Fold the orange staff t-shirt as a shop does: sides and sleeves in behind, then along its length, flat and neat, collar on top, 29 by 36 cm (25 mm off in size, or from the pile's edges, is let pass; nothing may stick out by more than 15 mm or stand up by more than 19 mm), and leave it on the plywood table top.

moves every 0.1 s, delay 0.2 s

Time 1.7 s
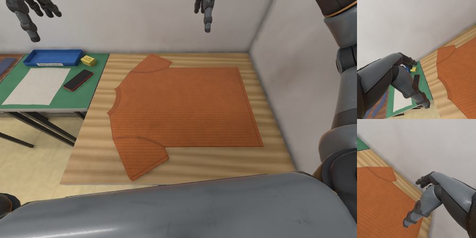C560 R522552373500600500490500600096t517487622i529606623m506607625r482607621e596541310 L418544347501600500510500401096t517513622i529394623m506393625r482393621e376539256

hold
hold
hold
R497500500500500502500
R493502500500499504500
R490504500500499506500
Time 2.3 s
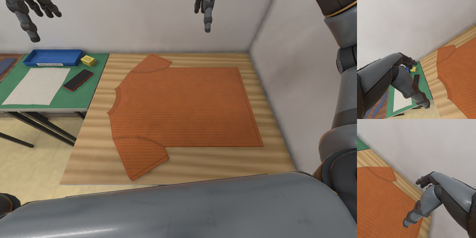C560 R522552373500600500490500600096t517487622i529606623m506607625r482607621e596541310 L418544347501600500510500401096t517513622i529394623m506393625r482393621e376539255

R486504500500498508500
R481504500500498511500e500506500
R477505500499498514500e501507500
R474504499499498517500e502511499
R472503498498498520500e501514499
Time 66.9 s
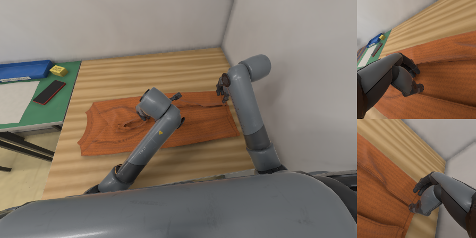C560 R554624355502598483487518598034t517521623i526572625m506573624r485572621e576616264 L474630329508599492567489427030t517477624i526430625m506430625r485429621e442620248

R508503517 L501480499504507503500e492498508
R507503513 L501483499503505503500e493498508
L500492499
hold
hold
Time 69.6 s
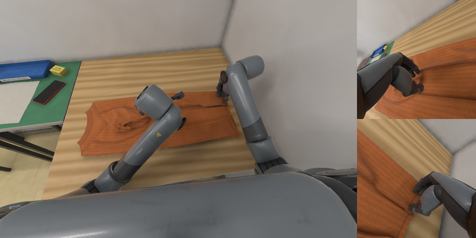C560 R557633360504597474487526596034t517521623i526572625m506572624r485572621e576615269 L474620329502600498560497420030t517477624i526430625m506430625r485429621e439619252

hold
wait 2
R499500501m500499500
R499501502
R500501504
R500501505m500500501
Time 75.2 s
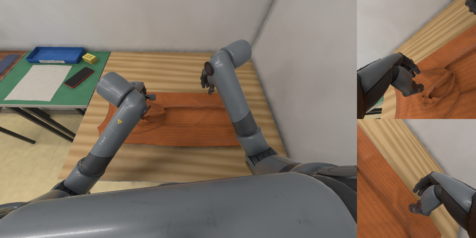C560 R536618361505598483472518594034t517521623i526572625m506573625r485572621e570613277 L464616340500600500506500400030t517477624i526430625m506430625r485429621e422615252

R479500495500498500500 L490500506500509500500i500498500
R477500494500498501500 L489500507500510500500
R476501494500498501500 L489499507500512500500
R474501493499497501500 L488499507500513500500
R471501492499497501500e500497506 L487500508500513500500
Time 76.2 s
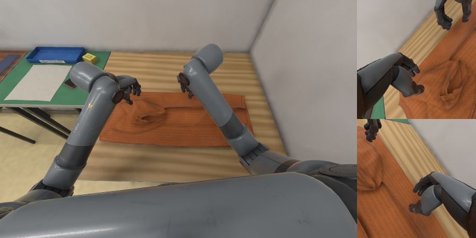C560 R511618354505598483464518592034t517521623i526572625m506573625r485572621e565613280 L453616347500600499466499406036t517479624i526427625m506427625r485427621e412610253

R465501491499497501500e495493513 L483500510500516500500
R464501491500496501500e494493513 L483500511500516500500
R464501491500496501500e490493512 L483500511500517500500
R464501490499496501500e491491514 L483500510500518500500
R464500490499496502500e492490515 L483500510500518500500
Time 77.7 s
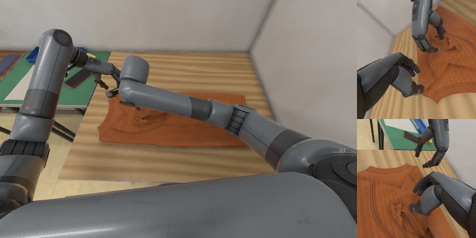C560 R455620340505598482446518582034t517521623i526572625m506573625r485572621e551593305 L426615364500600500403500475036t517479624i526427625m506427625r485427621e401589276

R483502495500498501500e491491505 L488499508500513500500
R490511496 L489499507500512500500
R498519497 L490500506500510501500
R501522496 L492499506500509501500
R501521495 L493499505500508501500
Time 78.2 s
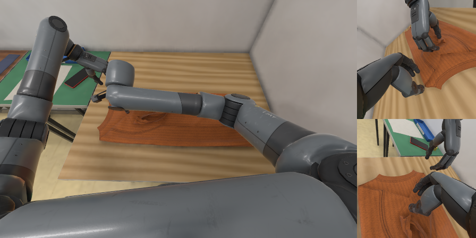C560 R445622338505598482443517580034t517521623i526572625m506573625r485572621e545587309 L419615368501600500400501500036t517479624i526427625m506427625r485427621e404581286

R501516495 L496500503500505500500
R501511494
R502506493
R503502492
R504500490
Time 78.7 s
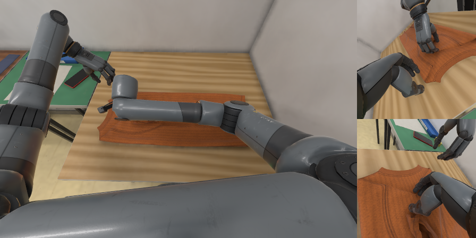C560 R446632335505598482443517580034t517521623i526572625m506573625r485572621e547591306 L415615370500600500401500512036t517479624i526427625m506427625r485427621e406575291

R506500488
R507500487
R508500485
R509500484
R509500484
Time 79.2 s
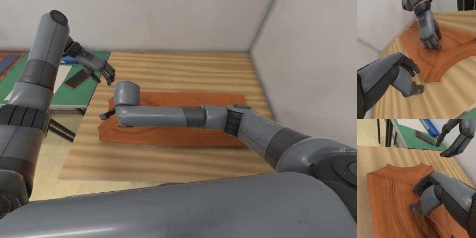C560 R448633329504598482443517580034t517521623i526572625m506573625r485572621e550594304 L416615370500600500401500512036t517479624i526427625m506427625r485427621e406576291

R510500484e511503498
R511501484
R511500486
R511500486
R512500487
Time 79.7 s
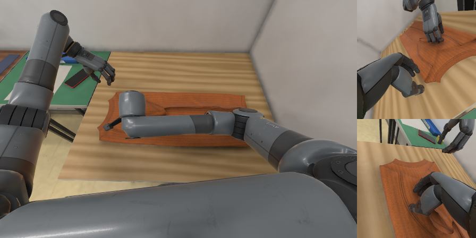C560 R454633320504598482443517580034t517521623i526572625m506573625r485572621e556596302 L416615370500600500401500512036t517479624i526427625m506427625r485427621e406576291

R511500488
R511500491
R511499493
R511496496501500500500
R511492497502500500500
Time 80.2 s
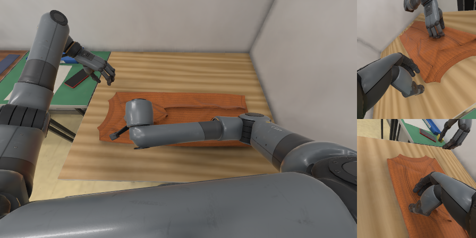C560 R460633314504598482443517580034t517521623i526572625m506573625r485572621e561599300 L416615370500600500401500512036t517479624i526427625m506427625r485427621e406576291

R511484497504500500500
R511478497505500500500
R511474497506499500500
R511474498507499500500e506491507
R506484499
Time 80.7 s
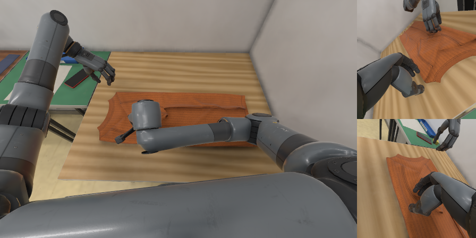C560 R466626312504599488443512581034t517521623i526572625m506573625r485572621e567598300 L416615370500600500401500512036t517479624i526427625m506427625r485427621e406576291

hold
R500500500
hold
R499500500t500499500i500501500r500501499
R495501500500497500500 L500500499
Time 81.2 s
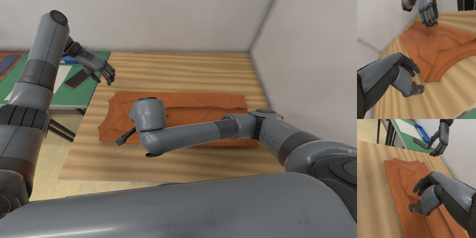C560 R469619311504600494442507581034t517521623i526572625m506573625r485572621e568596302 L416615370500600500401500512036t517479624i526427625m506427625r485427621e406576291

R489501500501493501500r500501500 L501502499
R485501499501490501500 L501503499
R482501499500488501500 L502503499
R480501500500487501500 L502503499
R479501500501487501500 L503503499500501500500
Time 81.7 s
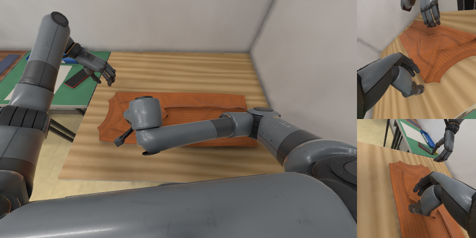C560 R463620311504600495433506574036t517521623i526573625m506573625r485574621e566595303 L416616370500600500401500512036t517479624i526427625m506427625r485427621e406576291

R478501499501485501500 L503504499
R477502499500484501500 L503504499
R476501500500484502500 L503504499
R475501500501484502500 L503505499499501500500
R475502500501484502500 L503505499
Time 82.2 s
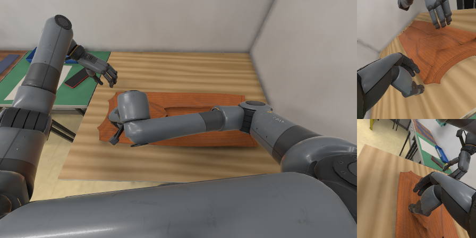C560 R451621311504600497415505552036t517521623i526573625m506573625r485574621e559592306 L417618370500600500401500512036t517479624i526427625m506427625r485427621e406577290

R475502499501484502500 L502504499
R476501499500484501500 L502504498
R477502499500485501500 L502504498
R477502500501485502500e483488505 L502504499501501500500
R478501500501486502500 L503503499
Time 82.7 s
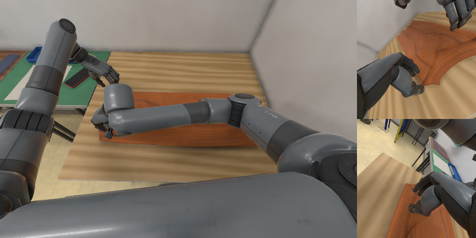C560 R437622311503600499403503524036t517521623i526573625m506573625r485574621e550587309 L419620369500600499401500513036t517479624i526427625m506427625r485427621e407579290

R481501500500488501500 L503503499
R483501499500489501500 L502503499
R484500499501489501500 L501503499
R487501500500491501500 L501502499
R493500500500496501500 L501501500
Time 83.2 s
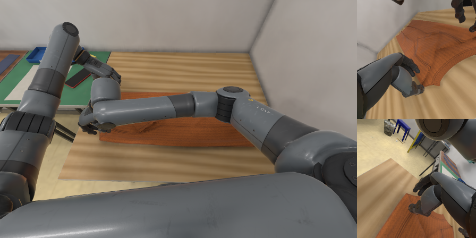C560 R426623311501600500400501499036t517521623i526573625m506573625r485574621e540581311 L420622368500600500401500514036t517479624i526427625m506427625r485427621e407580289

L501500500
hold
hold
hold
hold
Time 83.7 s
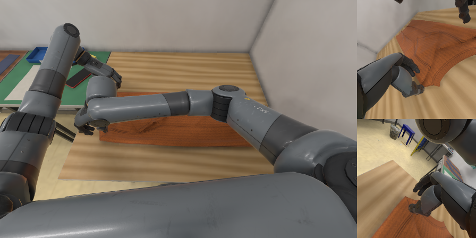C560 R423623311500600500400500493036t517521623i526573625m506573625r485574621e536580311 L420623368500600500401500514036t517479624i526427625m506427625r485427621e407581289

R500505501500498500500 L502504499499502501500
R500510502500497500500 L504508498499504501500
R500512502500497500500 L505512498500504500500
R501514503500496500500 L505514498500504500500
R500515503500495500500 L505515498500505500500
R500514503500496500500 L506514498500505500500
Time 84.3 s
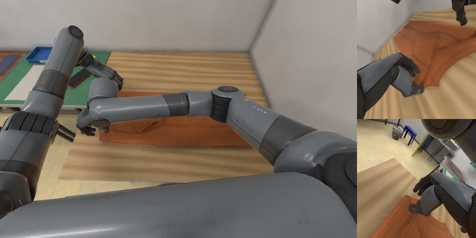C560 R423627312500600500401500490036t517521623i526573625m506573625r485574621e536581310 L421626368499600500402499518036t517479624i526427625m506427625r485427621e408581290

R500512502500497500500 L505512497500504500500
R500510501500497500500 L504510498500504500500
R500505501 L502506499
hold
R501500500
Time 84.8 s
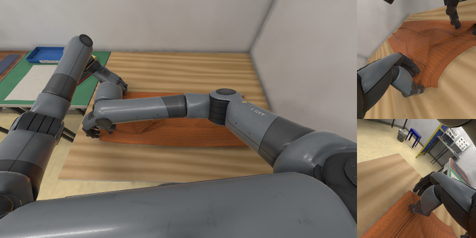C560 R423634313500600500402500482036t517521623i526573625m506573625r485574621e535582309 L424634366499600500404500527036t517479624i526427625m506427625r485427621e411583290

hold
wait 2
R500500500
R500502500 L500502500
R500503500 L500503500
R500503500 L501503500
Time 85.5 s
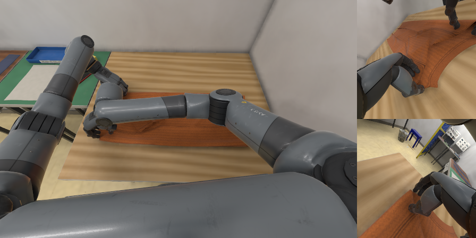C560 R424634314500600500402500482036t517521623i526573625m506573625r485574621e535582309 L424634367499600500404500527036t517479624i526427625m506427625r485427621e411583291

R500503500 L500503500
R500503500 L500504499
R500503500
R500504500 Lm500499500
R500504500
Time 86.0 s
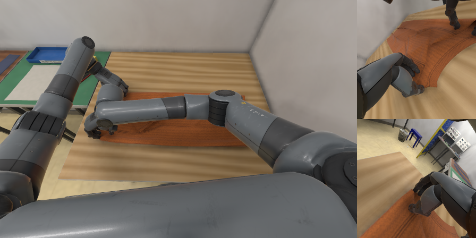C560 R423636314500600500402500482036t517521623i526573625m506573625r485574621e535583309 L424635367500600500404500527035t517479624i526427625m506427624r485427621e411583291

R500504500
L500504500
Li500499500
hold
Li500498500m500498501
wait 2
R500503501499500500500 L499504500499500499500
R500504501500500498500 L499504500499500497500
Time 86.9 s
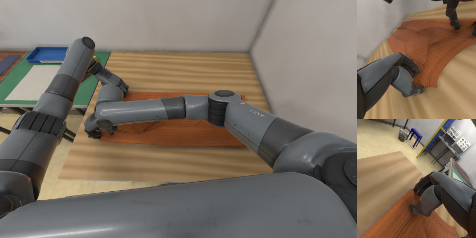C560 R423637314501600501402501482036t517520623i526573625m506573625r485574621e534583309 L424635367500600500404500527035t517479624i526428624m506428624r485427621e411583291

R500504501500500497500t500500501 L499504500499500496500i500498501m500497502
R500504500500500497500 L499504500498500496500
R500504500500500498500m500501500
L500504500499500499500
Rm500501500
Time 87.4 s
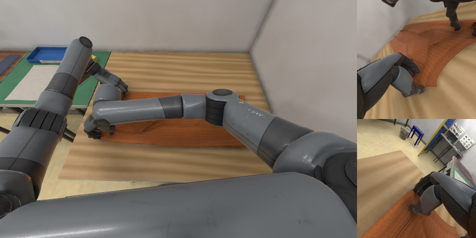C560 R423637314505600501402505482036t516520624i526573625m506572625r485574621e533582309 L424636367506600498404506527036t517479624i526427625m506427625r485427621e413581293

Rt501500500m500501500
hold
Li500499500
Rm500502500
Rt501500499
hold
Rt501505500i500497500m500497500r500496500 Lt500497500i500504500m500503500r500504500
Rt500504500i500495500m500496500r500495500 Lt500495500i499506500m500505500r500505500
Rt500504500m500496500r500495500 Lm500505500r500505500
R500504501t500505500i500495500m500496500r500495500 Lt500495500i499506500m500505500r501506500
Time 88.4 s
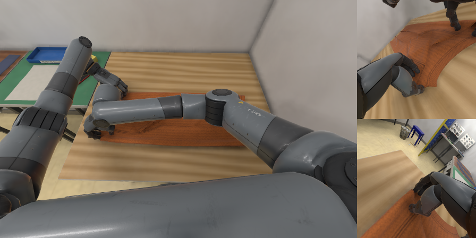C560 R423637314505600501402505482034t517521624i526572625m506572624r485571621e532581309 L424636367507600498404507527033t517478624i526428625m506428625r485429621e413581293

Ri500495500m500496500r500495500 L499505500t500496500i499507500m500505500r501506500
Rt500505500i500495500m500496500r500495500 Lt500496500i499507499m500505500r501506500
Rt500506500i500495500m500496500r500494500 Lt500496500i499508499m500505500r501506500
Rt501507500i500495500m500496501r500495500 Lt500495500i499507499m500505500r501506500
R500505501t501507499i499495500m500496500r501494500 Lt500495500m500505500r501506499
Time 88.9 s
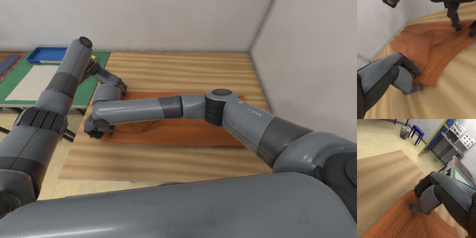C560 R423637314505600501402505482025t516524624i525564625m506566624r486564621e532581309 L424636367507600498404507527020t517472624i525436625m506435625r486437621e413581293

Rt501502499i499494500m500495500r501494500 Lt500495500i499506500m500505500r501506499
R499505501i499494500m500494500r501494500 Lt500494500i499506500m500505500r501506500
R499504501i499494500m500495500r501494500 Lt500494500i499507500m500500499r500505500
Ri499494500m500495500r501494500 Lt499493499i499508499m500499499r500505500
Ri499493499m500494500r501494499 L498505500t499492499i500503499m500499500r500506500
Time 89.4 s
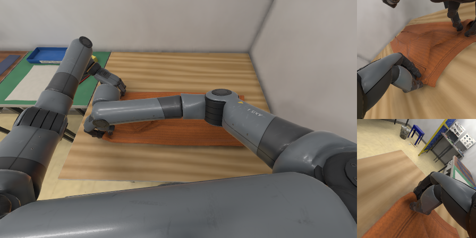C560 R423637314505600501402505482015t516525624i524556625m506559625r487554621e532581309 L424635367507600498404507527009t517467624i524442626m506440625r487446621e413581293

R500505501m500494500 L498505500t500493499
Ri500496499m500494500 Lt500493499m500499500
Rm500494500r500499500 Lt500493500
Rt502517497i499493497m500497498
R500504501t503529491i499486493m500494495 Lt500492497i499509498m500503500r500496500
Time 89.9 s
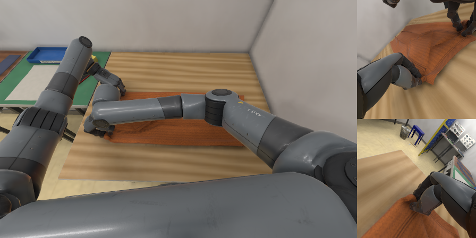C560 R423637314505600501402505481008t516525624i524548624m506550625r487548621e532581309 L424635367507600498404507527003t517460624i524442626m506438624r487452621e413581293

Rt505537486i499482491m500492495 Lt502479490i499517494m500507498r500497500
R500504501t505534486 Lt504469483i498523490m500511496
R500504501500500500500 Lt505471483i498523489m500510496
Rt505534485m500490495 Lt505473485
Rm500489495
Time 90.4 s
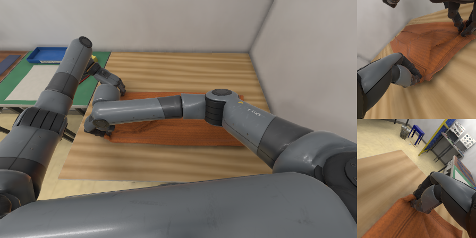C560 R423637314505600501402505481000t516531623i523547624m506549624r487548621e532581309 L424635367507600498404507527000t516451622i524446626m506440624r487450621e413581293

hold
R500505501t505535485
hold
hold
hold
R500504501
hold
R500505501
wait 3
R500504501 L498506500
hold
hold
R498501501 L498502500500500501500
R497498501499501501500 L497499500500499502500
R497494501499502502500 L496495501501498503500
R497490500500502502500t505535485 L496491500501498503500
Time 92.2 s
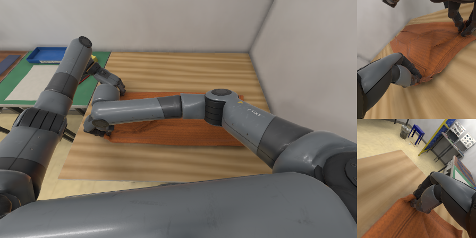C560 R423636314505600501402505482000t516531623i523547624m506548625r487547621e532581309 L424635367506600498404506527000t516451622i524446625m506440624r487450621e412581293

R497489499500501502500 L497489500501498503500
R496489499499501502500 L497489500501498502500
R496491500499502502500 L497491500500498502500
R497493500 L497493500500499502500
R499496500500501501500
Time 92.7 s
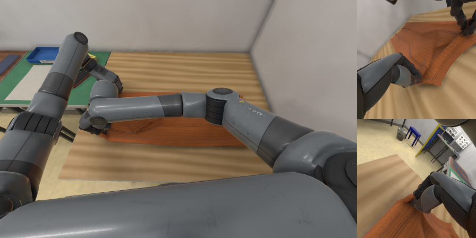C560 R421631314501600500401501485000t516531623i523547624m506548625r487547621e532581309 L422630367501600500403501523000t515450621i524447625m506440625r487450621e410582290

R500498500500500501500
R500500500
hold
hold
hold
hold
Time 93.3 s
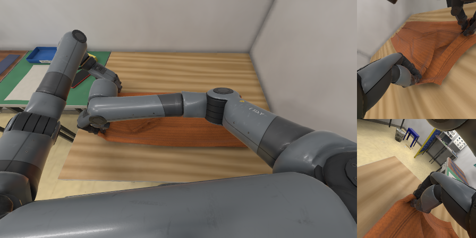C560 R420630314500600499401500485000t516531623i523547624m506548625r487547621e533581309 L421629367500600500403500523000t515450621i524447625m506440625r487450621e409582290

L501502500500500499500t506475486i498521490
L501504500500500497500t505487493i499511495m500504498r500495500
L500505500500501497500t503510500i501493500m500494499r499489500
L500506500499502497500t501524502i502483500m500488500r498481500
L501506499499502496500t501524503m500487501r499485500
L501505500t500521502i501487500
